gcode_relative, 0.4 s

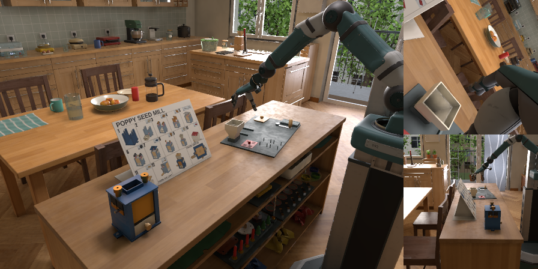R -36 -649 1012, -24 -4 -97, 17 -99 0, 96, tips 16 -12 123, 23 102 126, 7 106 125. Base. Camera 1105 105 1474, -67 -61 -42, -68 74 1

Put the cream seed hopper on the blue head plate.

G91 G1 X-1.5 Y-15.8 Z-16.1 A0.0 B0.0 C0.0 S87.7
M100 (thumb) -1.0 8.1 0.5
M100 (index) 0.6 -6.2 1.8
M100 (middle) -0.1 -6.2 0.0
